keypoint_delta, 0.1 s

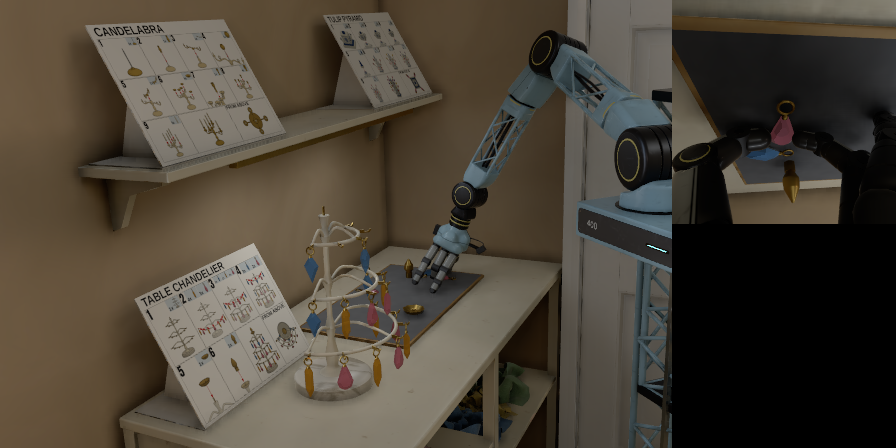R 272 773 2221, -33 94 10, -49 -8 -87, 24, tips 0 -28 157, 30 117 163, 0 20 160, -30 112 167. Base. Camera 788, -1 26 97, 100 5 0

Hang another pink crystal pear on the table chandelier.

R499497499493498487509501515t500502500i500494504m500496499r500498501 B500500500
